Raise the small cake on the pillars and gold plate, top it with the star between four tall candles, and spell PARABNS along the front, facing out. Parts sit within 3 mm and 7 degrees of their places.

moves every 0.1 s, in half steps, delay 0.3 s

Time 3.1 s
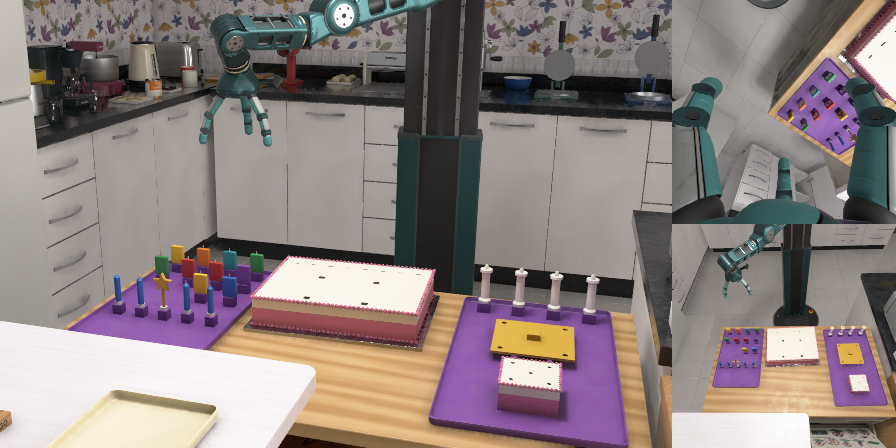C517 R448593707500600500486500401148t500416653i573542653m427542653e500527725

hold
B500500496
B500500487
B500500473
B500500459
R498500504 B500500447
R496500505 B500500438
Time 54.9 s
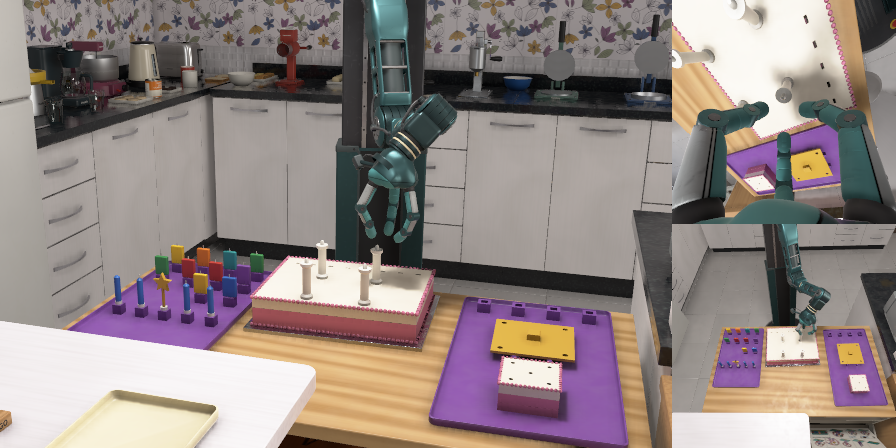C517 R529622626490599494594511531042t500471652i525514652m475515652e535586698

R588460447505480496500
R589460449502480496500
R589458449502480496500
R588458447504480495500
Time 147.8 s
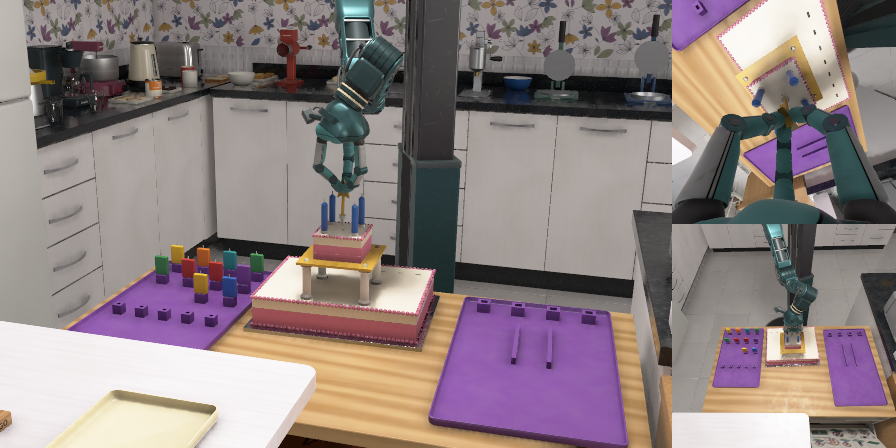C517 R505599617503600505596496526002t500493648i513508652m494503648e515565680

hold
hold
R500502500
R500504500500498500500
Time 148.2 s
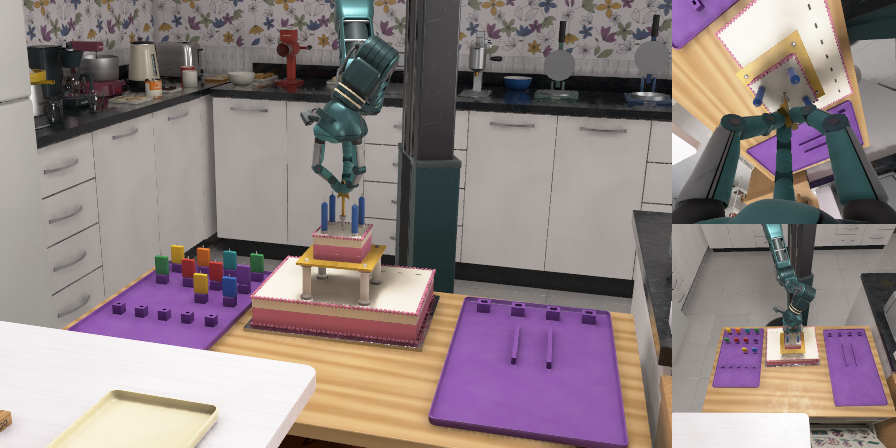C517 R505599617504600503597495525002t500493648i513508652m494503648e515565680

R500512500
R500518500
R500514500
hold
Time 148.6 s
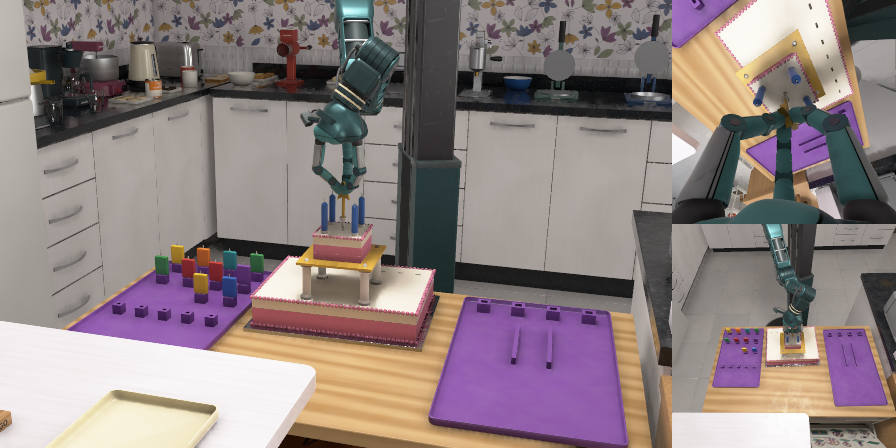C517 R505601616504600504596495526002t500493648i513508652m494503648e515565681

hold
hold
R500508500
R500516500
R500516500
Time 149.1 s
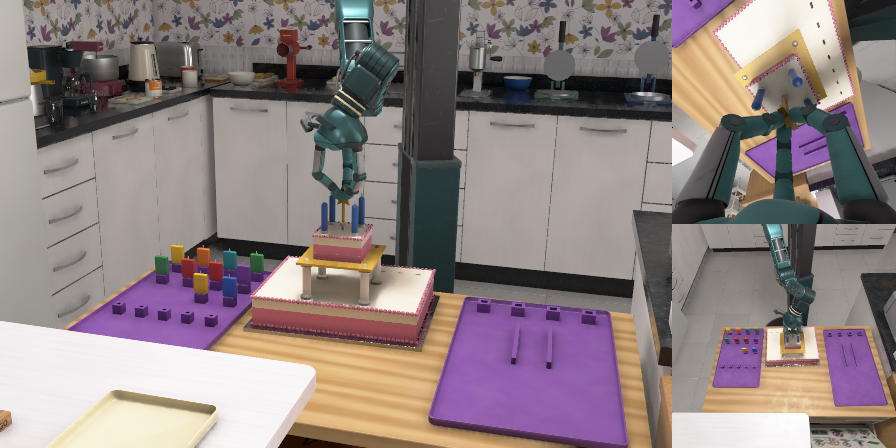C517 R505602616504600504596495526002t500493648i513508652m494503648e515566681

R500512500
hold
hold
R500504500
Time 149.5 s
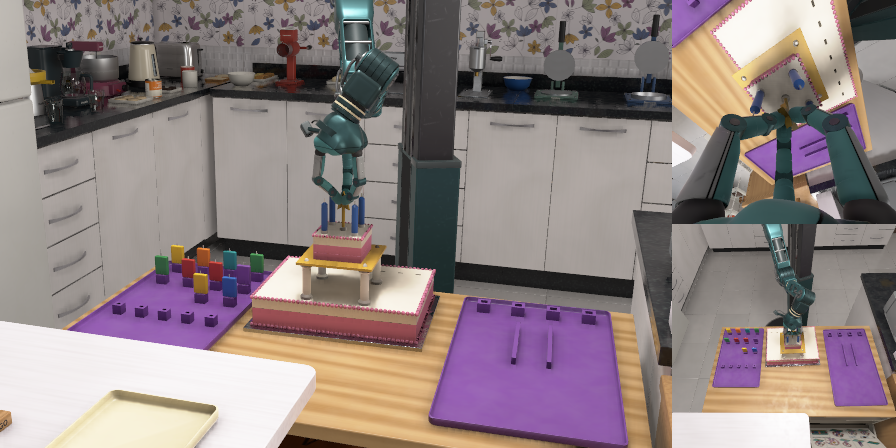C517 R505605616504600503596495526002t500493648i513508652m494503648e515566682

R500500500i467481473
R500500503
R499500508
hold
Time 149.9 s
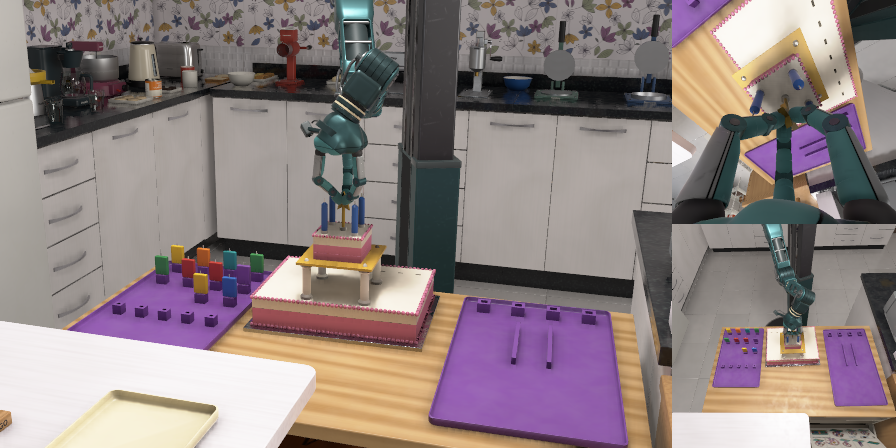C517 R505605616504600504596495526002t500493648i513508652m494503648e515566682

hold
R500500500
R499500496
R501502494
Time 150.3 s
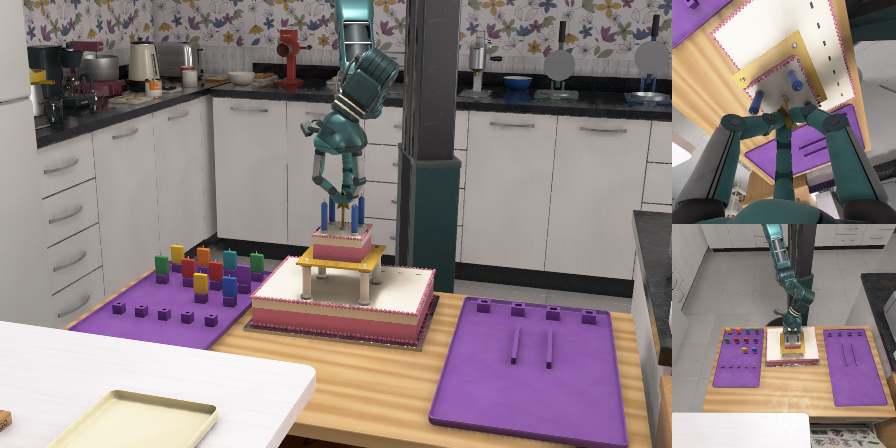C517 R505605617504600503596495526002t500493648i513508652m494503648e515567682

R500504497
hold
hold
R500500500t500514491i470482477m522487482
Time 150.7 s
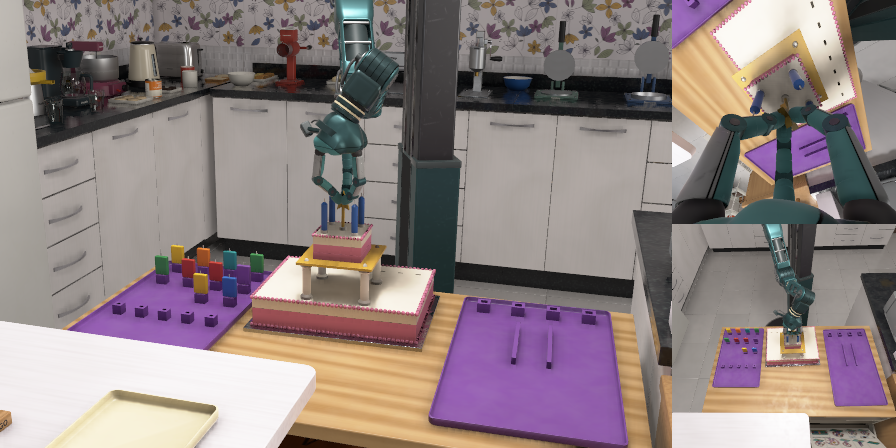C517 R505605617504600504596495526002t500493648i513508652m494503648e515567682

R500498500t500504497i482489488m510494493
R500494500t500493503i497498498m495503502
R500490500t500489504i503502500m490506504
R500488500t500488504m488507504
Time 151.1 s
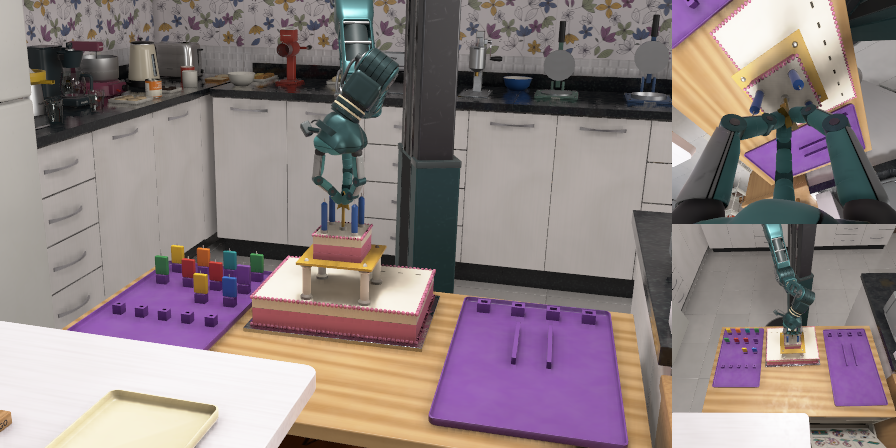C517 R505605617504600504596495526003t500493648i513508652m494503648e515567682

R500486500t500491503i503502500m490506503
R500480500t500497501i501501500m496502501
R500476500t500501500m501500500
R500474500
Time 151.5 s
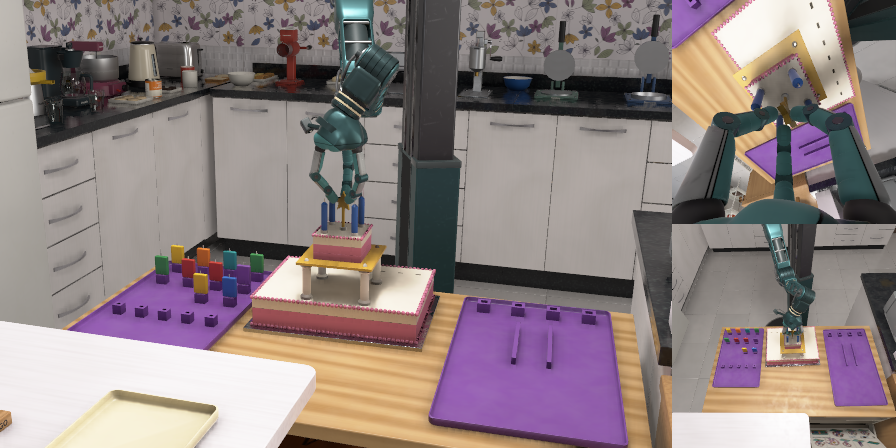C517 R505603617504600504596495526020t500481652i516509652m484509652e515566682

R500474500
R500476500
R500480500
R500488500
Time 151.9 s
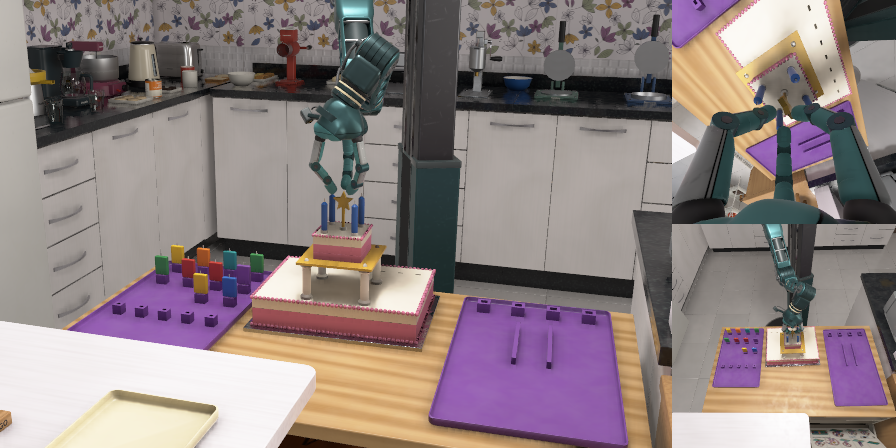C517 R505597617504600503596495526022t500481653i517510652m484510652e515564680

hold
hold
R489498506t500497500i502501500m497502500
R475498514t500495500i504503500m495503500
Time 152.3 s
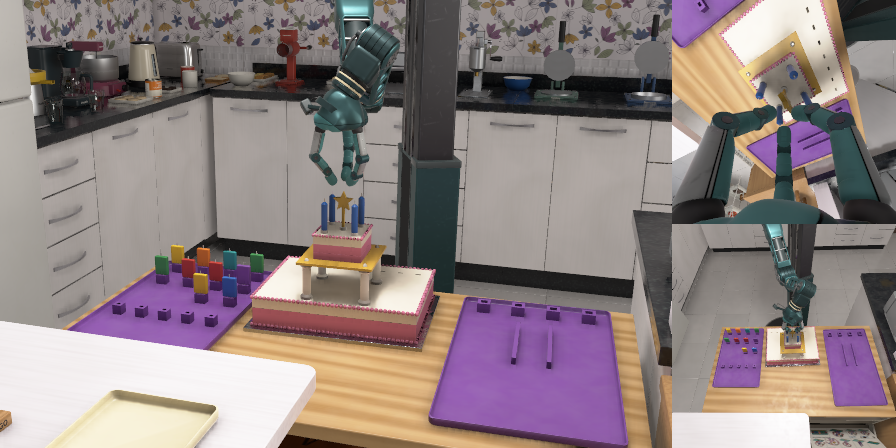C517 R505594617504600504596495526021t500481653i517510652m484509652e515564679

R454516525
R434536539
R421550545
R415554548498500501500
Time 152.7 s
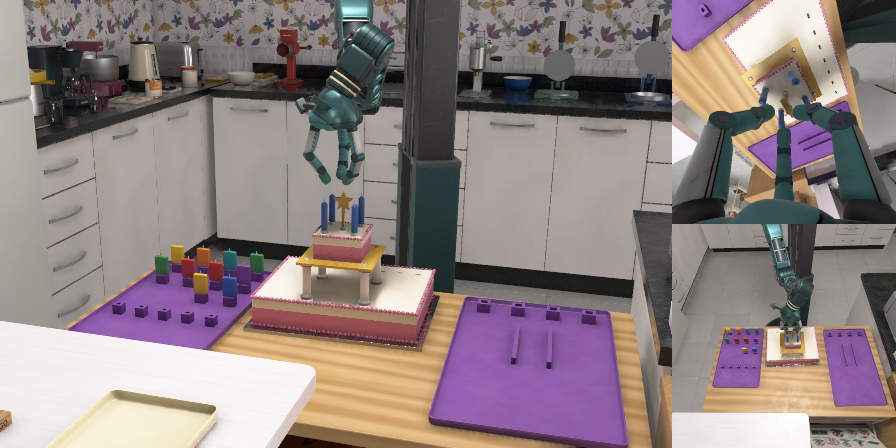C517 R500595619504600503596495526030t500477653i520511652m480512652e513566681

R415556548
R417556546498502501500
R417558546
R417558546500500503500
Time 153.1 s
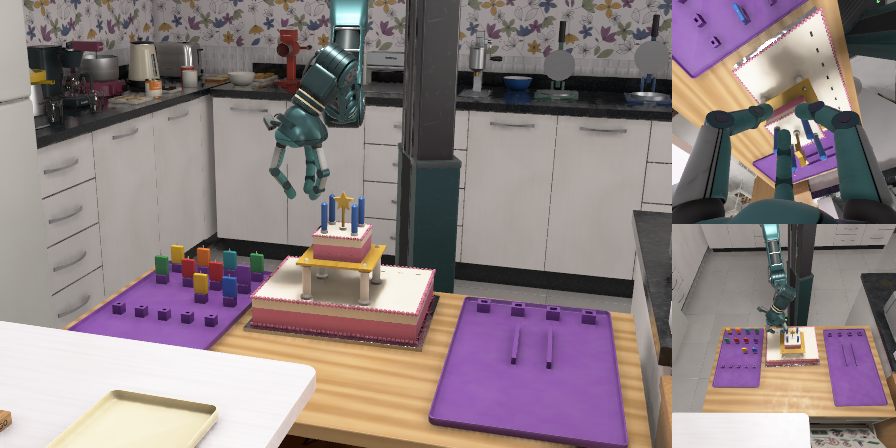C517 R482607629504600503596495526032t500476653i521512652m479512652e504575692

R417556546498500504500
R415556548
R415556548
R417556546498500501500
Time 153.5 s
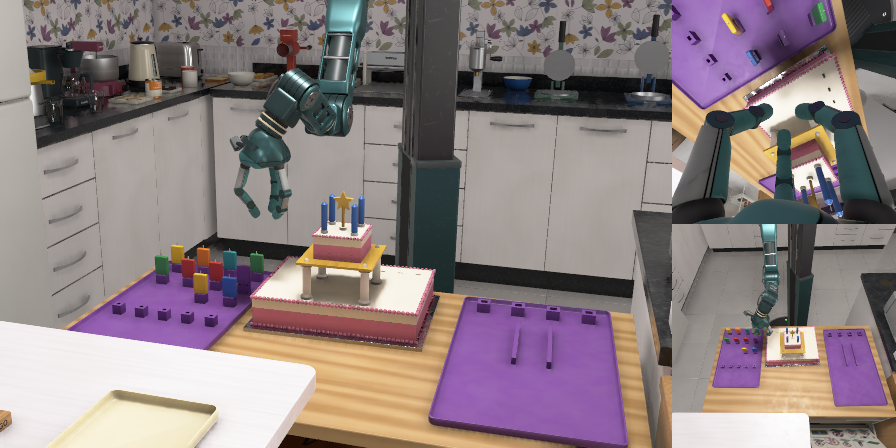C517 R464619639503600502597497525032t500476653i521512652m479512652e498581702

R417558546498502504500
R417558546
R417556546
R421552545498500501500
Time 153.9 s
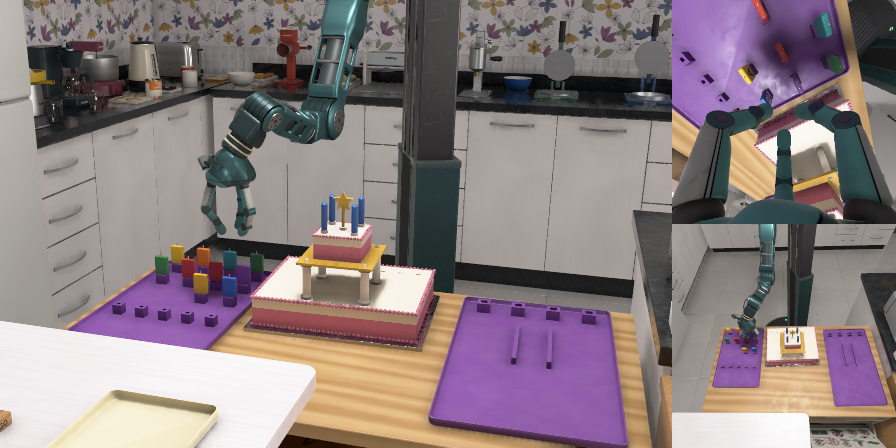C517 R446632649502600501597498525032t500476653i521512652m479512652e493584710

R431544538
R445536530
R465524520500500503500
R480514513
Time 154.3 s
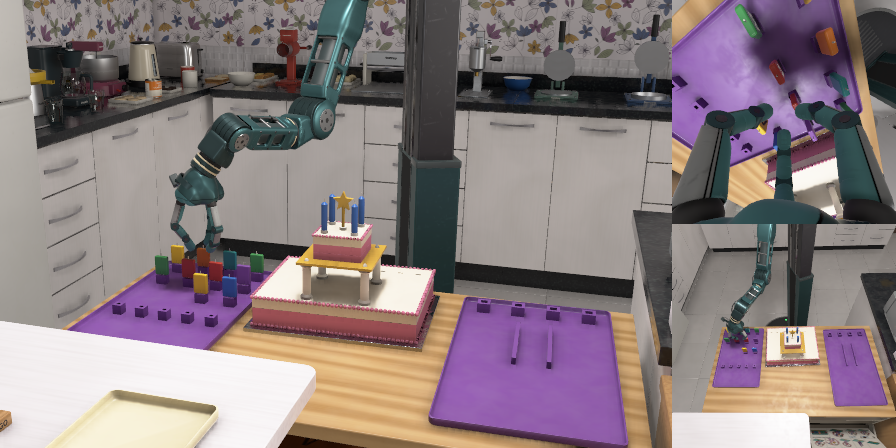C517 R429643658502600501597498525032t500476653i521512652m479512652e487584714

R489506506
hold
R500500500
hold
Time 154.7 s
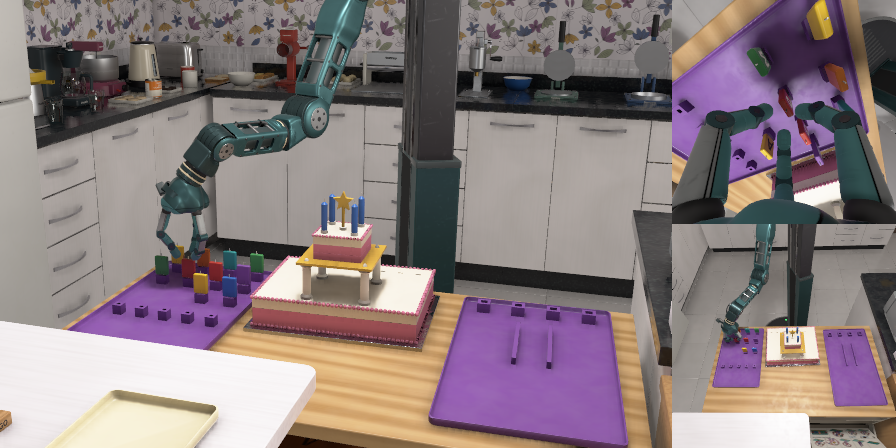C517 R423647661501600500597499525032t500476653i521512652m479512652e484583714

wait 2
R500518500498502501500t500505500i496498500m505497500
R500534500i491495500m509495500
R500530500t500505500m504498500
R499518498t500505500i496498500m505497500
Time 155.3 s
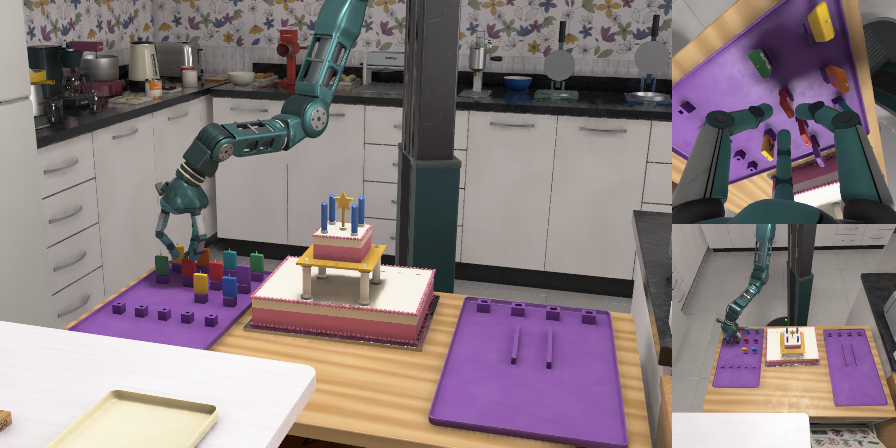C517 R423647661500600500597500524032t500476653i521512652m479512652e484583714

Rt500501500m501499500
Rt500512494i485492491m516491491
Rt500522487i472484479m528484479
Rt500524485i469482475m530483475
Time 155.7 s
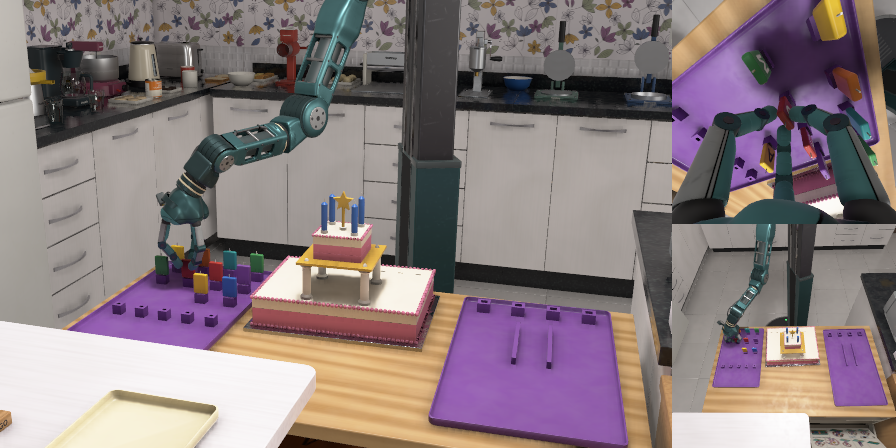C517 R423653661500600500597500524017t500483653i514508653m486508653e484583714

Rt500518489i469482476m525486480
R500496500t500513491i469482477m521488483
R500478500t500512492i470483478
R502458499i471483479m520489484
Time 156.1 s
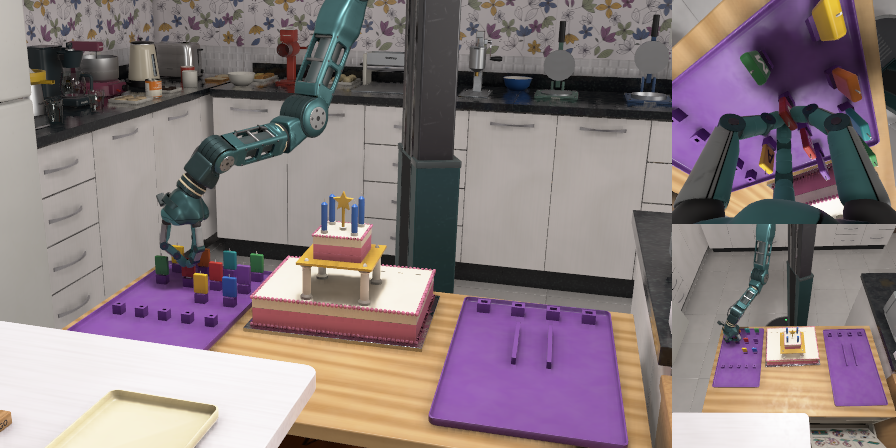C517 R423653661500600500597500524004t500493648i514508652m494504648e484583714

R515436496t500511492
R531422494t500511493m519489485
R557428489
R582444485502500499500t500512492i470483478m520488484
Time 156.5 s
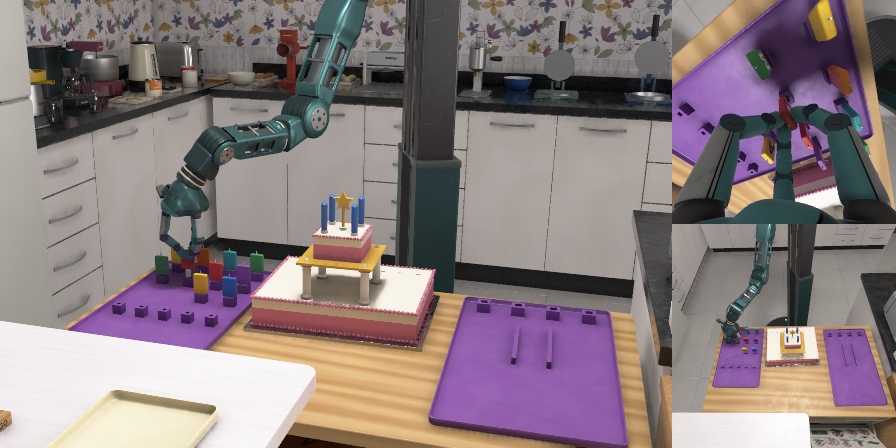C517 R424644661500600500597500524004t500493648i515508652m494504648e485584715

R597464481504500499500
R604478481
R604490481503500498500
R604496481
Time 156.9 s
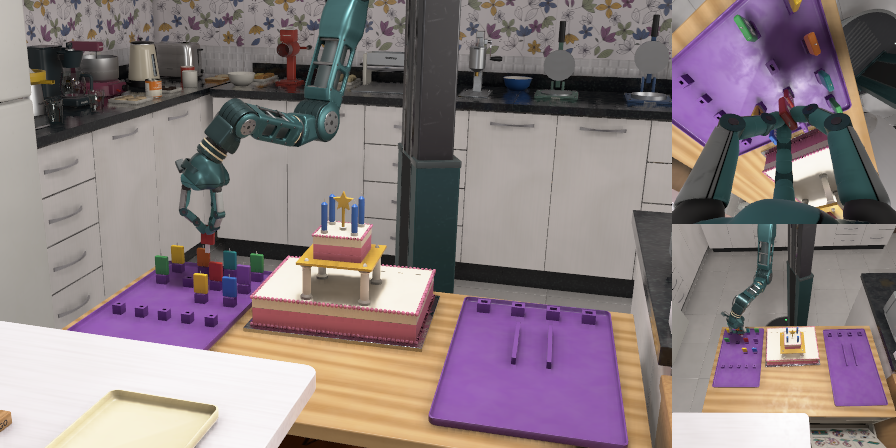C517 R437632659500600500597500524004t500493647i515508652m494504648e491586716

R605500479
R605500479503500498500
R605500479
R604500478502498499500
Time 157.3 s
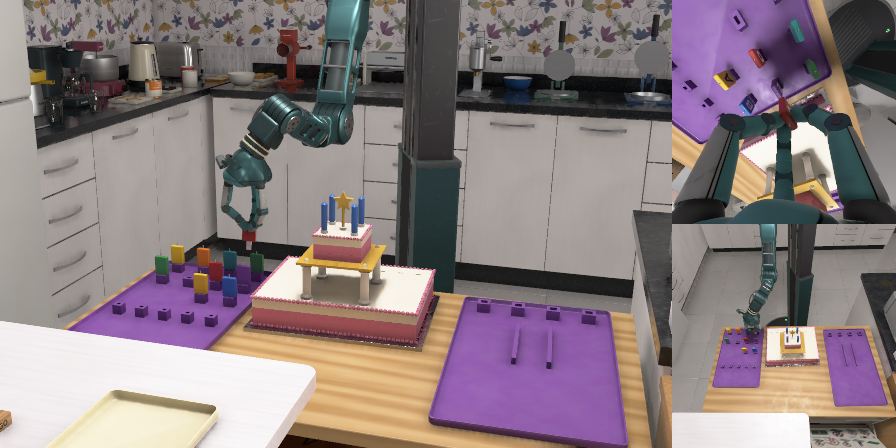C517 R463630654500600502597500524004t500493647i515508652m494504648e501588718

R605502479502498499500
R604502481
R605500479503500498500
R605500479
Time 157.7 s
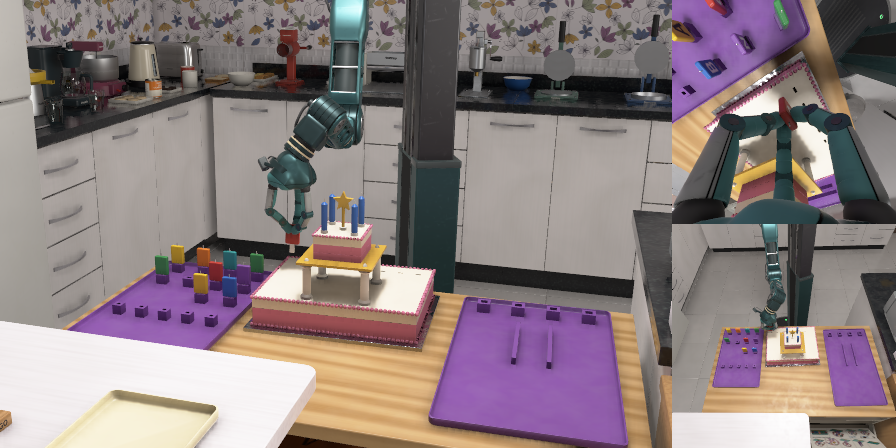C517 R486630650500600503597499525004t500493647i515508652m494504648e508588716

R604500478
R604502481503498498500
R605502479
R603500479
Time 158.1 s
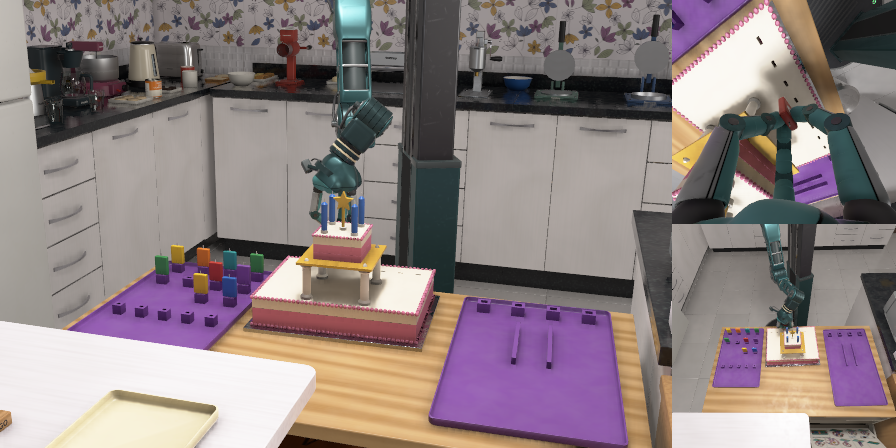C517 R509631646500600505597498525004t500493647i515508652m494504648e515586711

R601500480500500497500
R597502481
R582510485502500499500
R561518488
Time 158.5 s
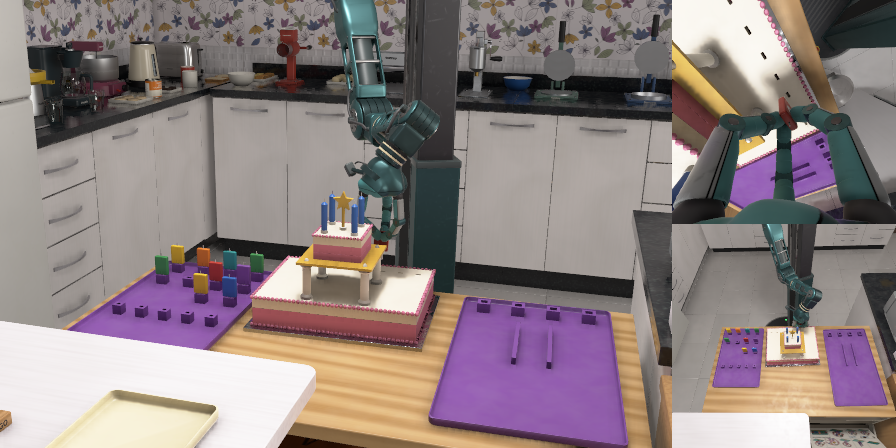C517 R528631642501600506597498525004t500493647i515508652m494504648e522583706

R532520493
R509516498
R500510500
R498506501
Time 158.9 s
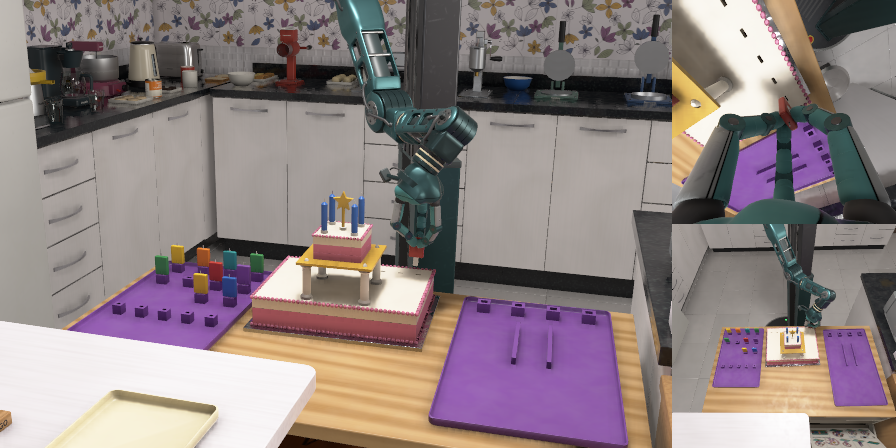C517 R545634639501600507597497525004t500493647i515508652m494504648e532577699

hold
hold
hold
hold
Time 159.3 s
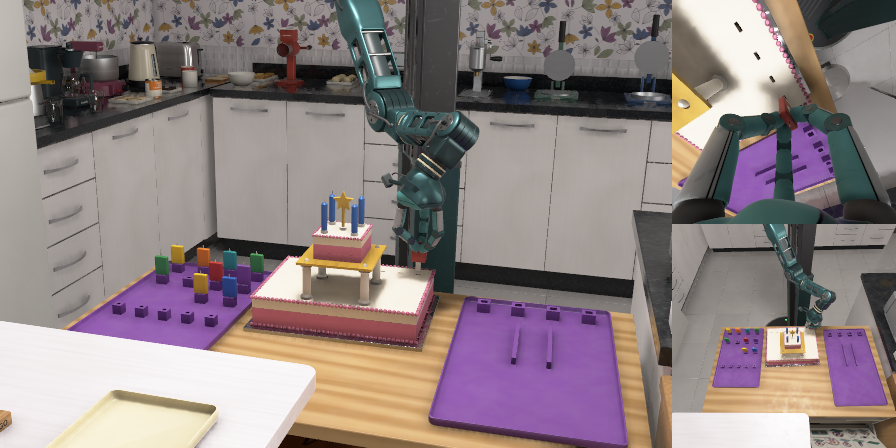C517 R545636639502600507597497525004t500493647i515508652m494504648e532577699

hold
R498502501496502495500
R498504501494504492500
R498506501
R497506500
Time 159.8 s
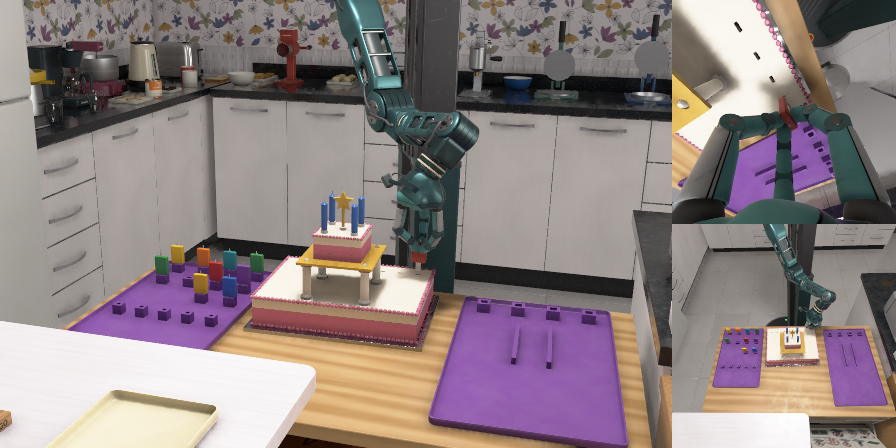C517 R545636639502600507597496525004t500493647i515508652m494504648e531577699

R499510498
R500514500
R500510500
hold
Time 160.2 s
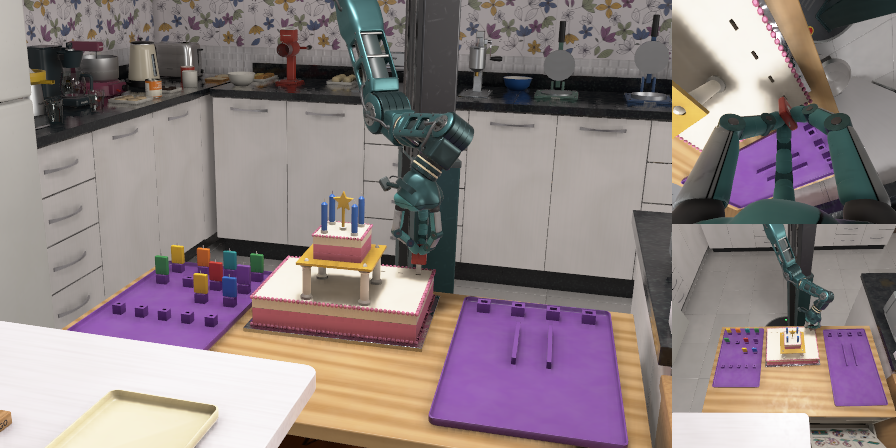C517 R545637639505600504597494524004t500493647i515508652m494504648e530578700

hold
R500512500
R500522500
R501522502
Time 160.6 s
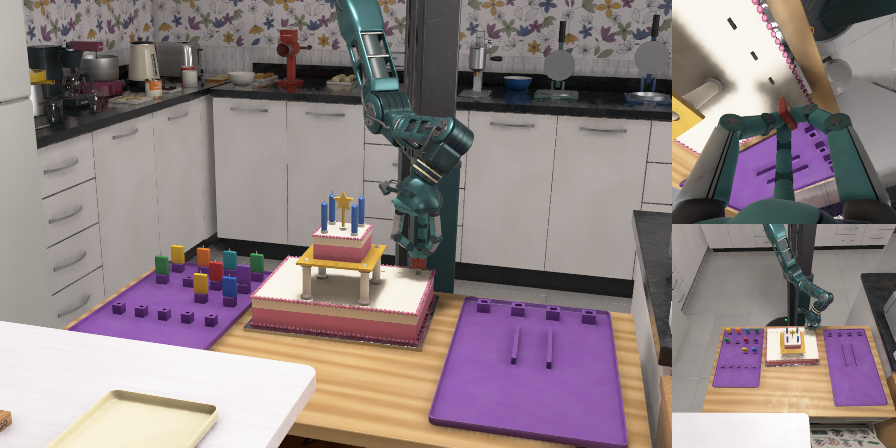C517 R545639639505600504597494524004t500493647i515508652m494504648e530578700

R500516500
R500510500
hold
Rt500513492i469482477m521488483
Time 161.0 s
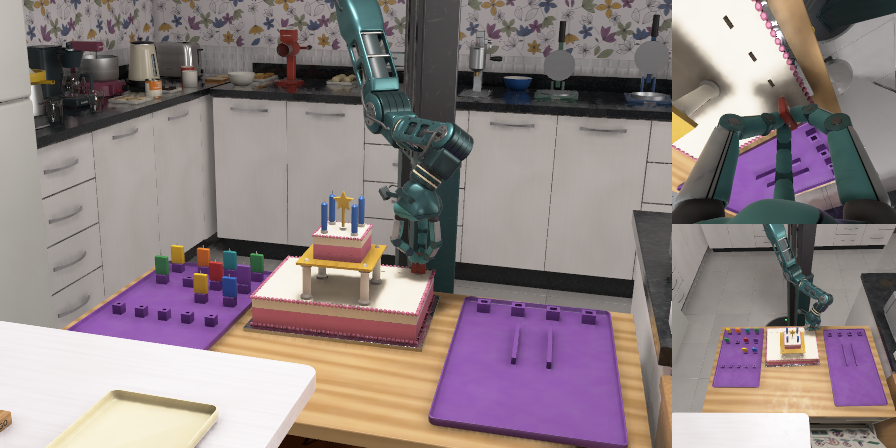C517 R545642639505600504597494524004t500493647i515508652m494504648e531578700

hold
Rt500512492
Rt500506496i477487485m513492490
Rt500493502i493496495m498501500
Rt500484505i505503500m487508504
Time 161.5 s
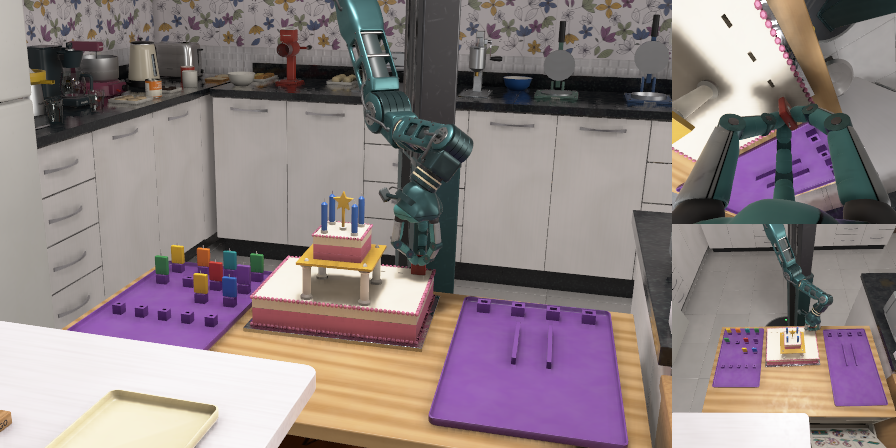C517 R545643639505600504597494524004t500493647i515508652m494504648e531578700

Rt500483505i507504501m484509505
Rt500486504i507504502m484509505
Rt500496501i504502501m493504502
Rm499501500
R498494501t500502500
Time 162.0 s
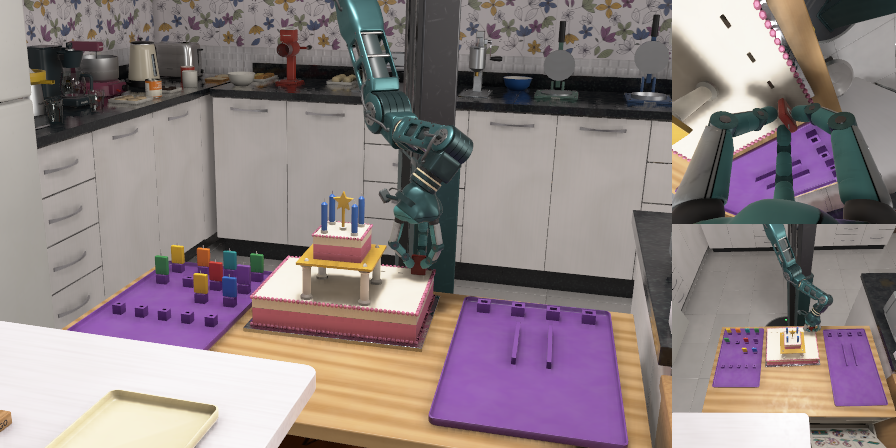C517 R545643639505600504597494524023t500479652i518510652m484509651e531578700

R500470500i499500500
R500446500t500501500m501499500
R500442500494492499500
R497446502490482500500
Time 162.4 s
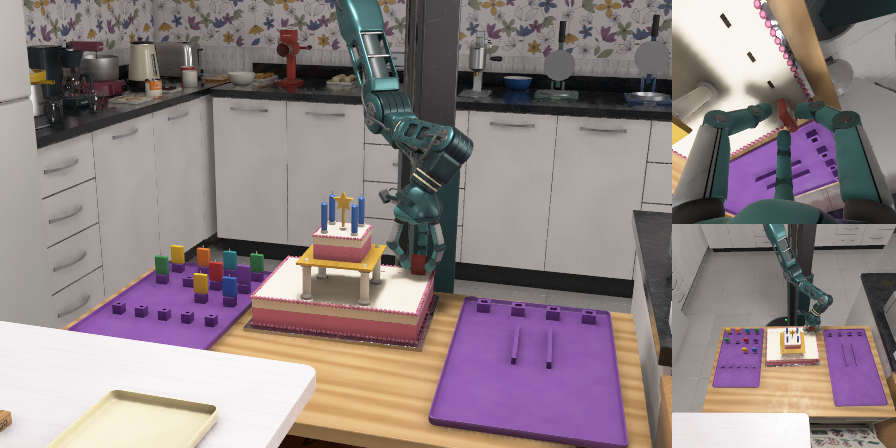C517 R545643639505600504597494524034t500475653i522513653m478513653e531578700

R491432505488478504500
R484410502488478504500
R473402501488478504500
R456404501490482503500
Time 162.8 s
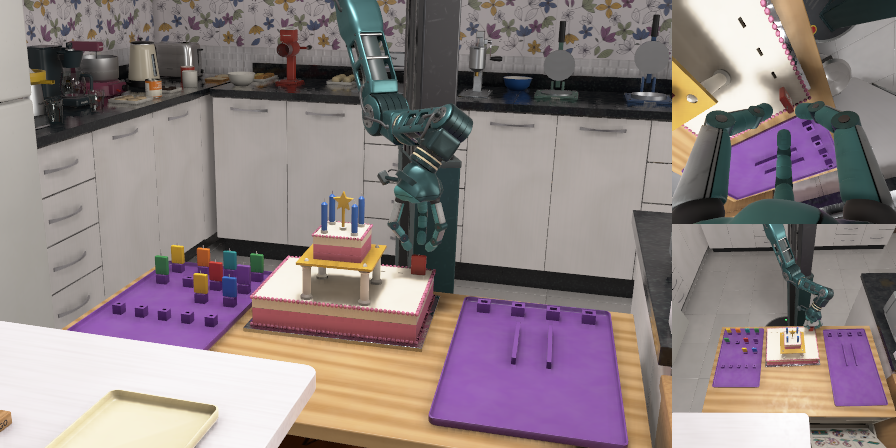C517 R544632639505600501595495530032t500476653i521512653m479512653e530580703

R433418501492484503500
R414434500494486505500
R402458500494490505500
R394480501495492504500
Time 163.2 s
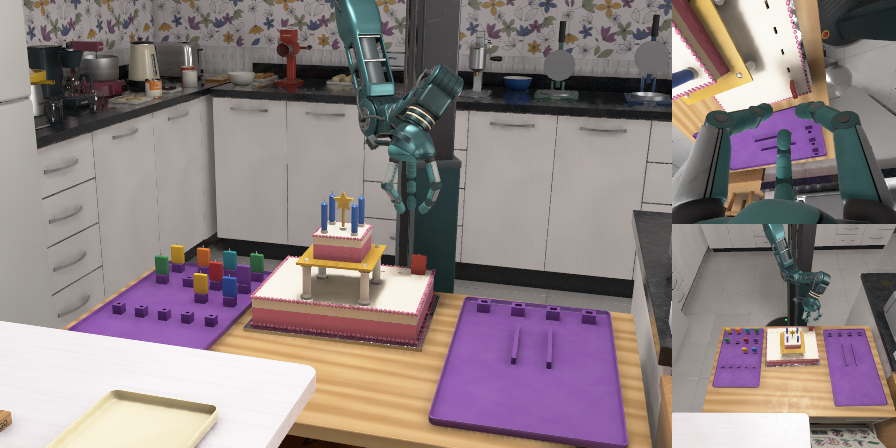C517 R537609639503600491589501546032t500476653i521512653m479512653e526582706

R390498502495492504500
R390510502495494504500
R390516502497496502500
R390518502497498502500
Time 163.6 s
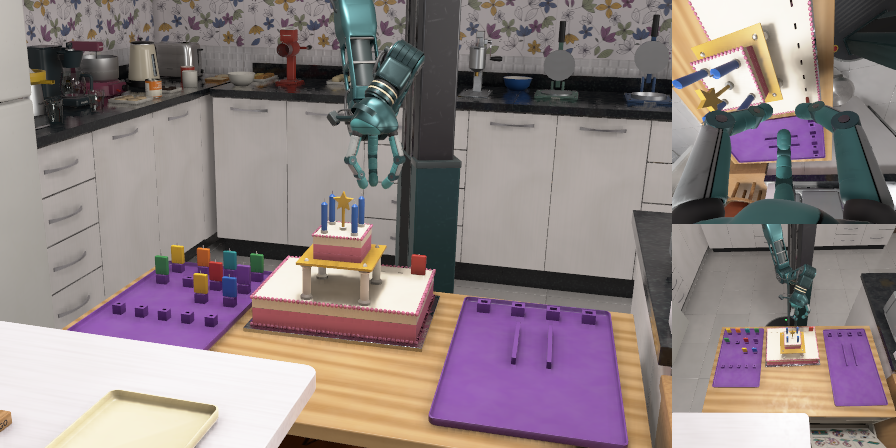C517 R515601639501599487585506553032t500476653i521512653m479512653e517585708

R390518502
R391518503
R392518500500502503500
R392518500500504503500
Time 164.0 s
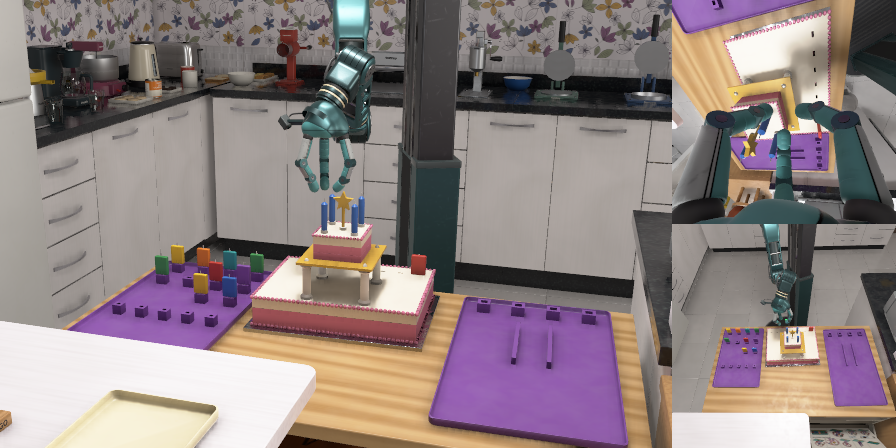C517 R491605639500599485583508555032t500476653i521512653m479512653e507586712

R392522500501506502500
R393526502503506500500
R397536501503508500500
R403548502503512500500
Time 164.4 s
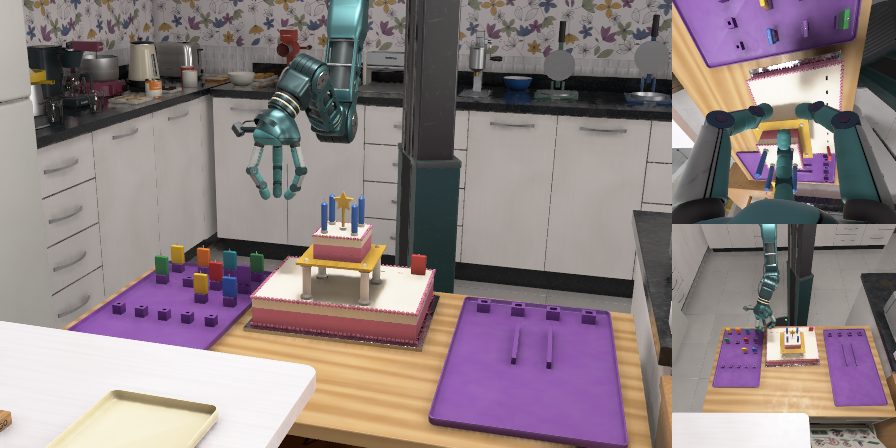C517 R470608639500599485584508554032t500476653i521512653m479512653e501586712

R414564500503514500500
R426578499504514499500
R443590498507516500500
R459594499507520500500
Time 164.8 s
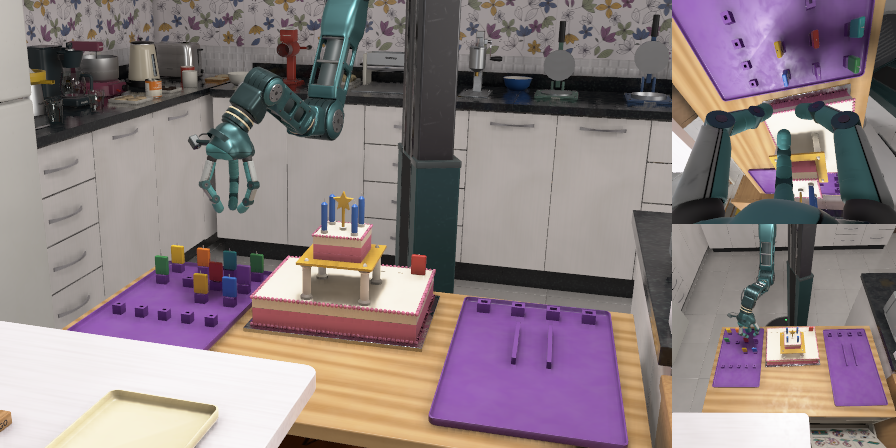C517 R445618639500599488588506547032t500476653i521512653m479512653e491583709

R479586499507520500500
R490570497510520500500
R498548497510518500500
R500528497507514500500
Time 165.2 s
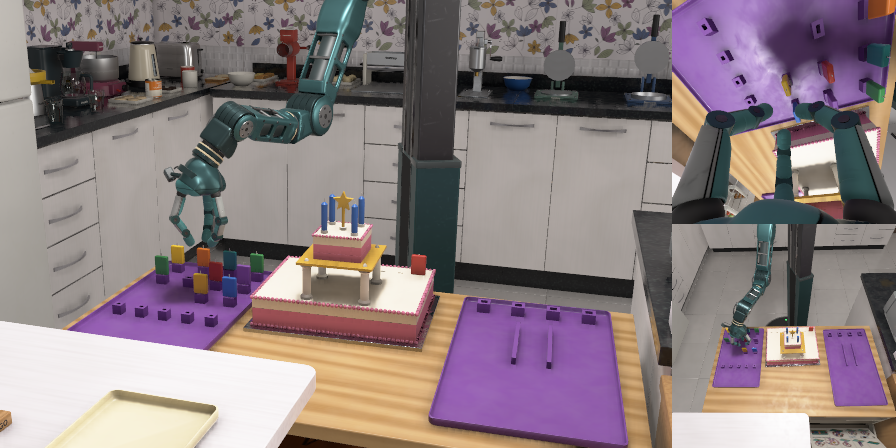C517 R434637639500600494593502536032t500476653i521512653m479512653e486579704

R502514499503508500500
hold
hold
hold
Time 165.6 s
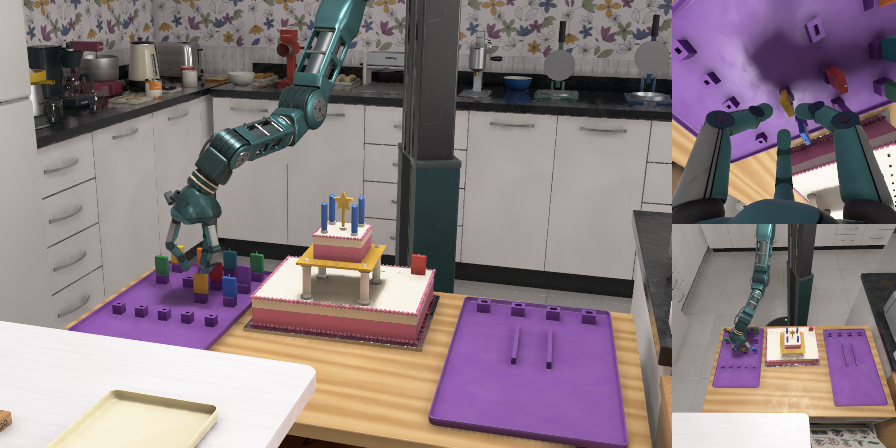C517 R433646639501600500597500526032t500476653i521512653m479512653e483575699

hold
hold
R500518500t500506500i495497500m505497500
R500534500500502500500
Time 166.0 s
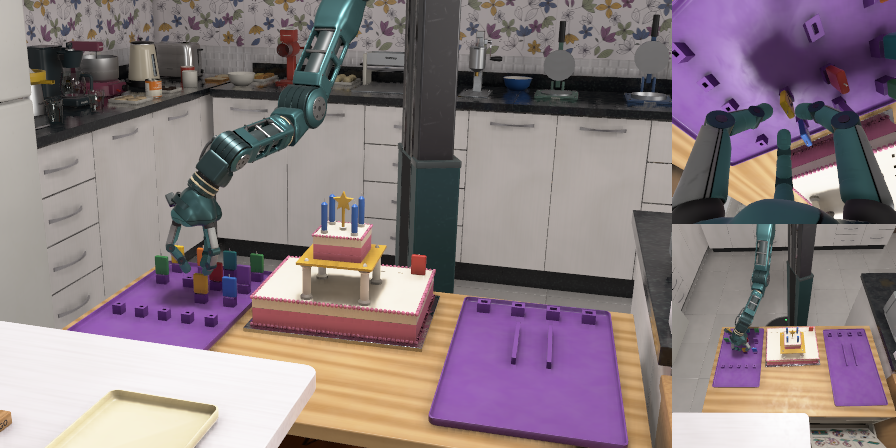C517 R433647639500600500597500524032t500476653i521512653m479512653e484575699

R500530497t500506500i495497500m505497500
R500518497t500506500i495497500m505497500
R500510500t500504498i496498498m504497498
Rt500514493i483490490m517490490
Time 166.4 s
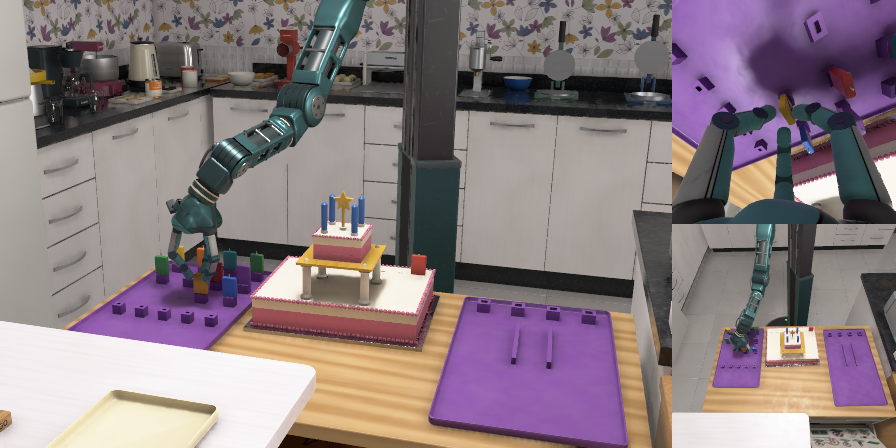C517 R433652639500600500597500524021t500482653i517510653m483510653e483573697

Rt500517491i478487486m522487486
Rt500518490i475486483m522488485
Rt500516491i473485482m520488485
R500496500t500513492i475485483m517490487
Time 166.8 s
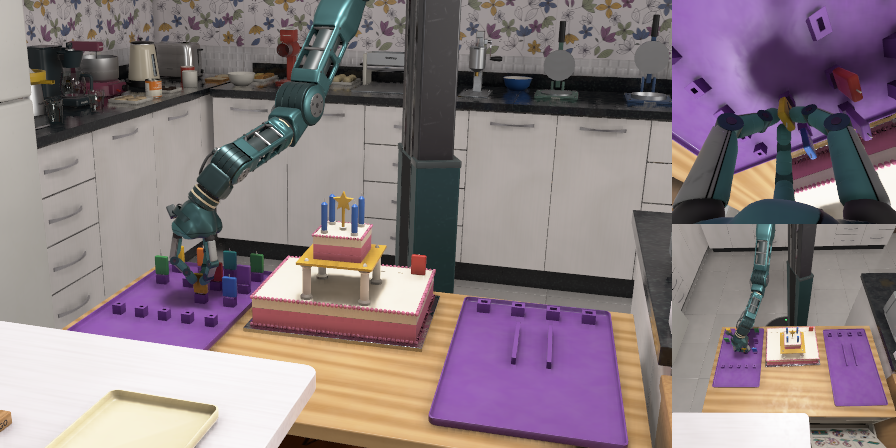C517 R433653639500600500597500524009t500489650i514508652m490506650e482573696

R499478498t500511494i477486485m515491489
R499458498500498500500t500509495i478487487m513492491
R503444500500490500500t500508495i480488488m512493492
R507436502500484500500t500507496i481489489m511494493
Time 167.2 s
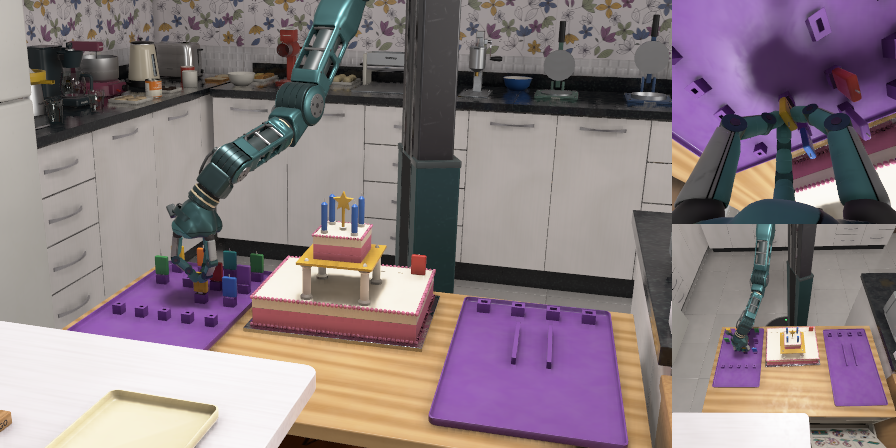C517 R433652639500600500597500524005t500492649i515508652m493504649e482573697

R516422501502480499500t500506497i482489490m509495494
R526408500503480500500t500505497i483490490
R543408500503484500500m508495495
R558416500502488499500t500504497i484491491m507496495
